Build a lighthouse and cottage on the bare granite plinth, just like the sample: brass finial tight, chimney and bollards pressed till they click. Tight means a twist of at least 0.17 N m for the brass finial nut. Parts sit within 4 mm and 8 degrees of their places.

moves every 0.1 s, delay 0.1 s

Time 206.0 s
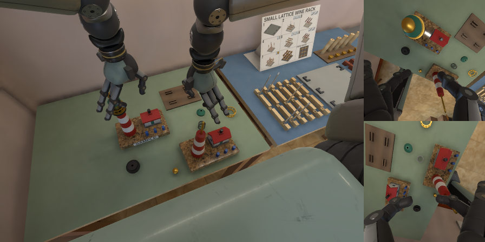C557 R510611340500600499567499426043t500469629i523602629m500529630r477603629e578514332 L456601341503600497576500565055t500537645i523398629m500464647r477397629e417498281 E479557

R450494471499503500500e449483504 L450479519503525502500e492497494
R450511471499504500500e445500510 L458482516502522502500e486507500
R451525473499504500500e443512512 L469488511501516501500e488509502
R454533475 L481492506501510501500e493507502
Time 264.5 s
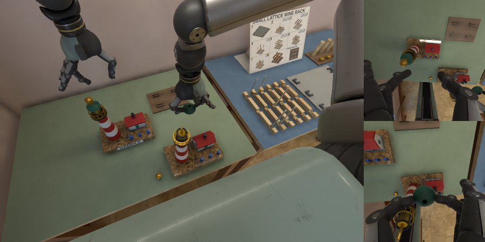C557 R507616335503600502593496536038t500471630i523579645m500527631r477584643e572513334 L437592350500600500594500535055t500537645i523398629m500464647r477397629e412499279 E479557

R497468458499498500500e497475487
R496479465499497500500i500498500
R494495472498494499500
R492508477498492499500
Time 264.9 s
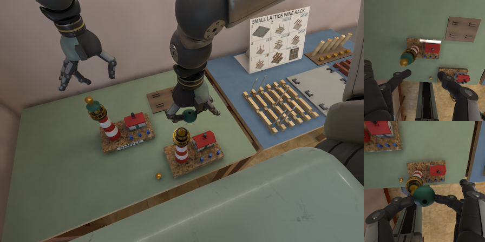C557 R505605319503600502592496540038t500471630i523578645m500527631r477584643e570505330 L437592350500600500594500535055t500537645i523398629m500464647r477397629e412499279 E479557

R491512481499493500500
R493510486500495500500
R497505491500497500500
hold
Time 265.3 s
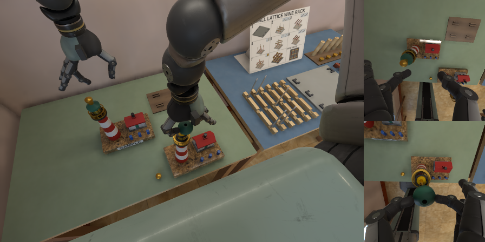C557 R503609312504600501588496548038t500471630i523577645m500527631r477584643e564506332 L437592350500600500594500535055t500537645i523398629m500464647r477397629e412499279 E479557

R500499498
hold
hold
hold
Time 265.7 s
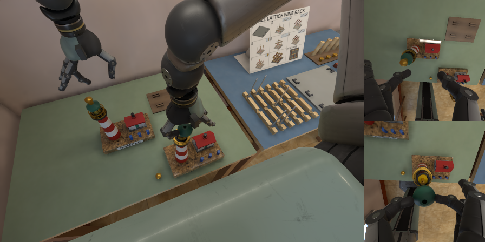C557 R502609311504600501587496548038t500471630i523577645m500527631r477584643e564506332 L437592350500600500594500535055t500537645i523398629m500464647r477397629e412499279 E479557

hold
hold
hold
R498500503
R495501507501500500500
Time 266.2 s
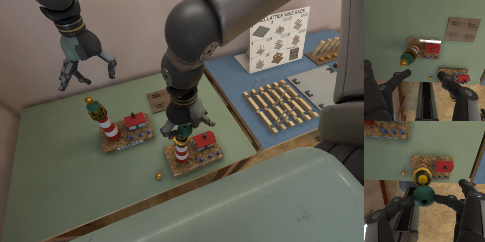C557 R502609311504600501587496548038t500471630i523577645m500527631r477584643e564507332 L437592350500600500594500535055t500537645i523398629m500464647r477397629e412499279 E479557

R494504508
R494507507501500500500
R496509504
R499509500
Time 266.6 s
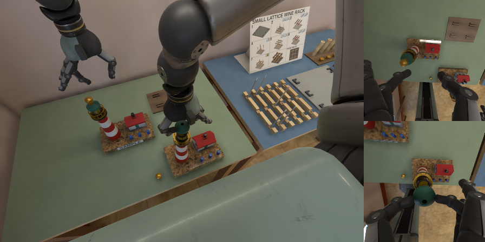C557 R500612315504600502587496548038t500471630i523577645m500527631r477584643e561509333 L437592350500600500594500535055t500537645i523398629m500464647r477397629e412499279 E479557

hold
hold
hold
R500501499
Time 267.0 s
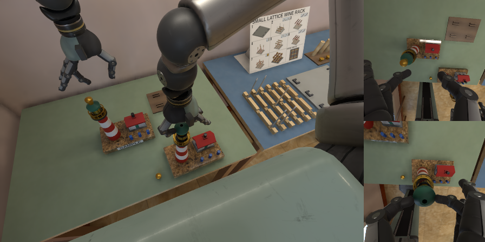C557 R500614315504600502587496548038t500471630i523577645m500527631r477584643e561509334 L437592350500600500594500535055t500537645i523398629m500464647r477397629e412499279 E479557

R500503499501500501500
R500505499
R500505499
R500505499
